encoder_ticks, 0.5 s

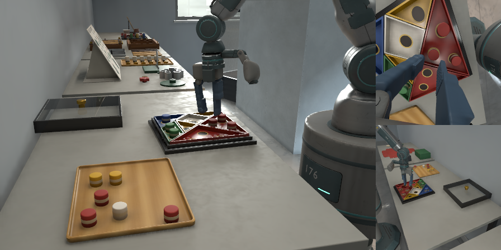R joints 39 20 123 2 41 -79, 354 -258 75, -5 7 -100, -62 78 8, 32. Torso joints 106. Base. Camera 854 653 394, -38 -86 -33, -91 41 0
2494,2276,3449,2067,2518,1150,32,106,0,0,2048

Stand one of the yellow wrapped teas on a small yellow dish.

2332,2343,3327,2099,2561,1431,35,106,0,0,2048
